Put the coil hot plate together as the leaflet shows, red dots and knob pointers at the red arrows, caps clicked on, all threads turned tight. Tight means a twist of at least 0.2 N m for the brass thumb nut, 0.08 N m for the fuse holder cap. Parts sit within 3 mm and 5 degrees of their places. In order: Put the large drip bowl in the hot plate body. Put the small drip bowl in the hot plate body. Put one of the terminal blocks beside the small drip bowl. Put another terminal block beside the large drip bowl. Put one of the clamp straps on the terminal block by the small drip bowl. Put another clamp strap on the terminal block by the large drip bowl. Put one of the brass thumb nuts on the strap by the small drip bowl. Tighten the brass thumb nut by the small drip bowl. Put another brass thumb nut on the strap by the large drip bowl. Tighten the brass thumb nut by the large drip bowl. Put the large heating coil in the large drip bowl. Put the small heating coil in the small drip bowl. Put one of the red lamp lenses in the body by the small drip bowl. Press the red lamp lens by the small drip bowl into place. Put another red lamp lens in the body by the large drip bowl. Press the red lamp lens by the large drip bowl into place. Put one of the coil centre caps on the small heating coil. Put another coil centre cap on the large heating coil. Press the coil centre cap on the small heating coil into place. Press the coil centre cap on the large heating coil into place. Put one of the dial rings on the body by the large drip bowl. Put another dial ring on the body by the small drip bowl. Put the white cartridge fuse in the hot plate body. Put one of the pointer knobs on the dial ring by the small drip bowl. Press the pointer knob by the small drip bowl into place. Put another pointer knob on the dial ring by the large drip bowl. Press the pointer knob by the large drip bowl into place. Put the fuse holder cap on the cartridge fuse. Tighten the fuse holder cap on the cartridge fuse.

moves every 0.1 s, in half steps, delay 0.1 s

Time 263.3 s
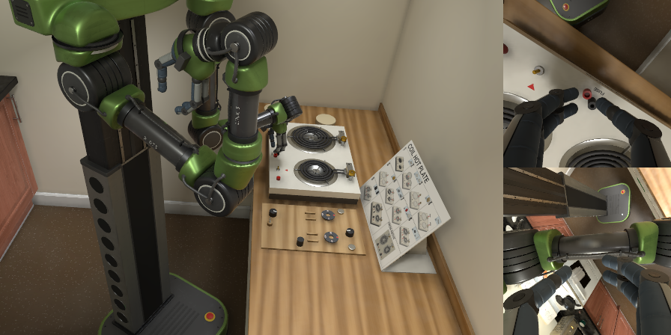C538 R467613450460588524575547453040t500471645i512528646m488528646e494657434 L542767627500600500456500590023t500520646i512481647m488481647e474715570

L496526500
L494538500
L496540500
L496534500
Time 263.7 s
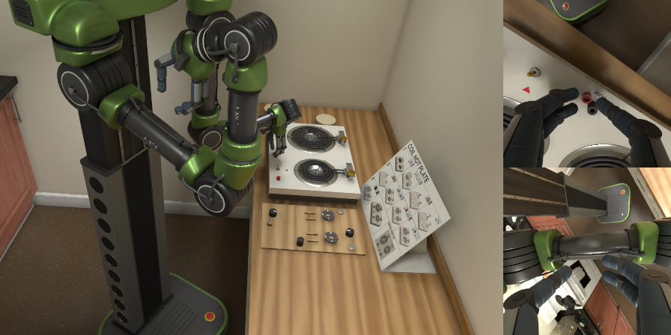C538 R467613450460588524575547453040t500471645i512528646m488528646e494657434 L542771627500600500456500590023t500520646i512481647m488481647e474715570

L498526500
L498518500
hold
hold
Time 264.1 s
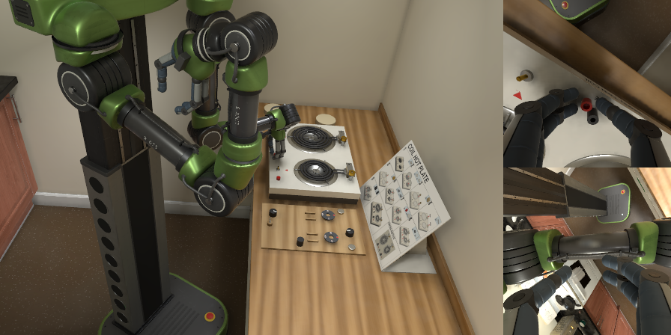C538 R467613450460588524575547453040t500471645i512528646m488528646e494657434 L542776627500600500456500590023t500520646i512481647m488481647e474715570

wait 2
Lt500495500i500505500m500505500
hold
Lt500495500i500505500m500505500
Lt500495500i500505500m500505500
